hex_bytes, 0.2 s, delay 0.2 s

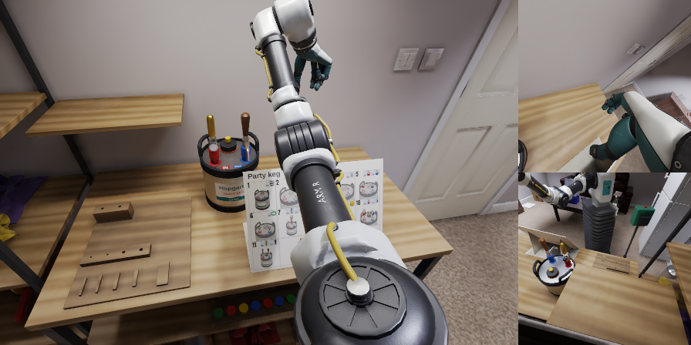R 141 269 723, -1 100 -1, 73 1 69, 70, tips 15 4 124, 23 89 125, 7 89 125, -10 40 66, -21 39 60. Base. Head -56 38. Camera 699, 1 63 78, 100 -2 0

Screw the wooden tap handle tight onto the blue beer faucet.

done
